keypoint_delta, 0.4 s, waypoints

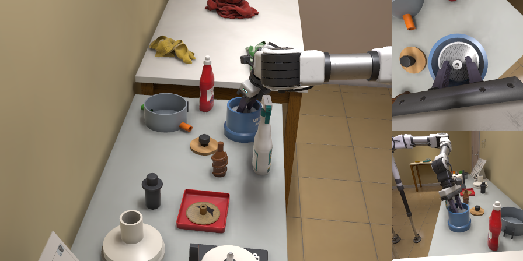R 163 896 1517, -28 93 26, 69 0 73, 33. Base. Camera 989, 1 54 84, 100 -1 0

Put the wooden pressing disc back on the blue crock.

R497461499488499486513500512
